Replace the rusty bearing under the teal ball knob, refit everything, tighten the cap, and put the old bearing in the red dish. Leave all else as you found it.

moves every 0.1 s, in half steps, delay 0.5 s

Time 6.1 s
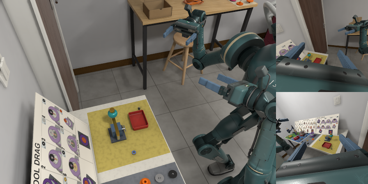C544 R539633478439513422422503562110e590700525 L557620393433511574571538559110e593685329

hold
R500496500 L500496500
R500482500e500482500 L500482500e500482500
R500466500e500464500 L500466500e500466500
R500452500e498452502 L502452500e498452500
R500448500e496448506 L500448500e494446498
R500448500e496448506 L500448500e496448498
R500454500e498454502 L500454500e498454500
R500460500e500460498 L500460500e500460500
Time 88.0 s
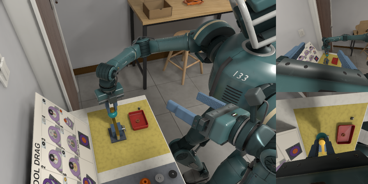C544 R466684417499600500594501533022e502646481 L526594344433511574571538559110e563663301

hold
R500502500500498500510
R500502500500498500509
hold
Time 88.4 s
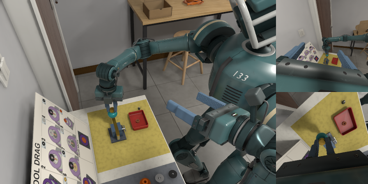C544 R466684417499600500600501490022e502648480 L526594344433511574571538559110e563663301

hold
R500500500500492500500
R500500500500454500500
R500498500500412500500
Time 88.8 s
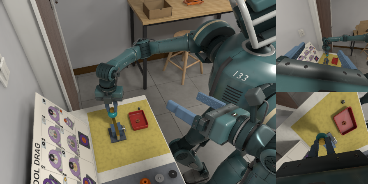C544 R466684417499600500600501490028e502648480 L526594344433511574571538559110e563663301

R500498500500390500500
R500500500500384500500
R500500500500384500500
R500500500500384500500
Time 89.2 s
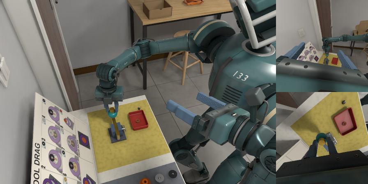C544 R466685417499600500600501495031e502648480 L526594344433511574571538559110e563663301

R500500498500384500500
R500500500500384500500
R500500500500382500500
R500500500500384500500
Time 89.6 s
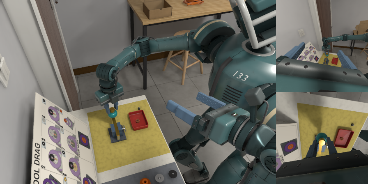C544 R466684417499600500575501567031e501645481 L526594344433511574571538559110e563663301

R500500500500384500500
R500500500500384498500
R500498500500384498500
R500500500500384500500
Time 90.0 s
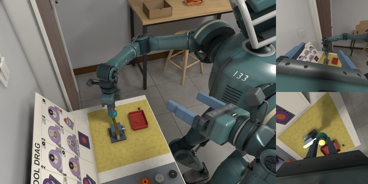C544 R466684417499600501501499600031e501643482 L526594344433511574571538559110e563663301

R500500500498384500500
R500500500500384500500
R500500500500382500500
R500500500500384498500
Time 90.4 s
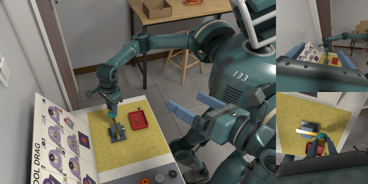C544 R466684417499600501427499568031e501640482 L526594344433511574571538559110e563663301

R500500500500384498500
R500500500500384500500
R500500500500384500500
R500498500500384500500
